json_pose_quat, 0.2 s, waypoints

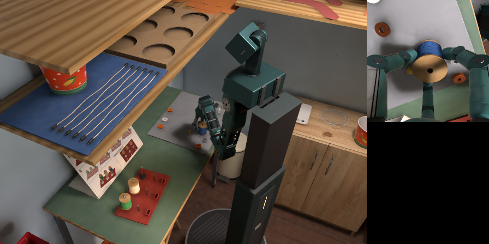R 374 -101 947, 0 0 -100, -78 63 0, 46, tips 0 -29 152, 29 17 152, -28 16 152. Base. Camera -610 916 2223, 56 -50 -66, -66 -75 1
{"arm": {"position": [0.374, -0.101, 0.947], "rotation": [0.001, -0.432, 0.902, 0.000], "gripper": 0.046, "thumb": [0.000, -0.029, 0.152], "index": [0.029, 0.017, 0.152], "middle": [-0.028, 0.016, 0.152]}, "base": [0.000, 0.000, 0.000]}

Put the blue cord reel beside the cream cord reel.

{"arm": {"position": [0.386, -0.018, 0.975], "rotation": [0.000, -0.530, 0.848, -0.002], "gripper": 0.032, "thumb": [0.000, -0.012, 0.146], "index": [0.009, 0.005, 0.144], "middle": [-0.007, 0.004, 0.144]}}
